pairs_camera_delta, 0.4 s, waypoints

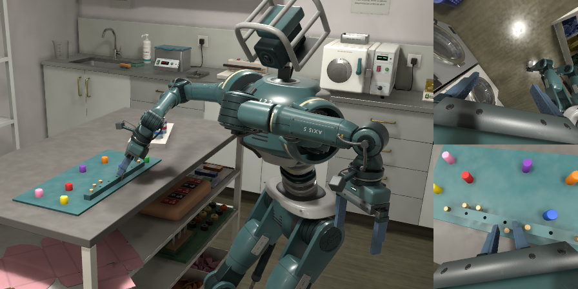R -330 88 1758, -54 81 25, -5 -33 94, 28. L 292 187 1058, -4 95 32, -39 -31 87, 110. Base. Camera 706, 4 -95 -32

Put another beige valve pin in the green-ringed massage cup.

R: position x=+0 y=+6 z=+2 rotation rx=+0.0 ry=-0.1 rz=+0.1 | base forward=+0 left=+0 turn_left=+0.0
